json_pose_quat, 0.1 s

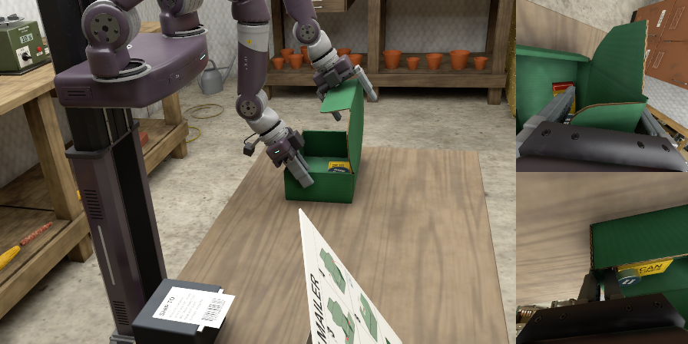R 452 -118 60, 54 0 -84, 0 100 0, 13. L 545 77 174, 52 0 -85, 85 0 52, 94. Base. Camera 665 -1202 640, -26 85 -45, 96 25 -8
{"right": {"position": [0.452, -0.118, 0.060], "rotation": [0.279, 0.000, 0.960, 0.000], "gripper": 0.013}, "left": {"position": [0.545, 0.077, 0.174], "rotation": [0.193, 0.679, 0.682, 0.191], "gripper": 0.094}, "base": [0.000, 0.000, 0.000]}

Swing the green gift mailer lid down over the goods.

{"right": {"position": [0.453, -0.118, 0.058], "rotation": [0.276, -0.004, 0.961, 0.000], "gripper": 0.000}, "left": {"position": [0.553, 0.076, 0.164], "rotation": [0.194, 0.679, 0.682, 0.193]}}
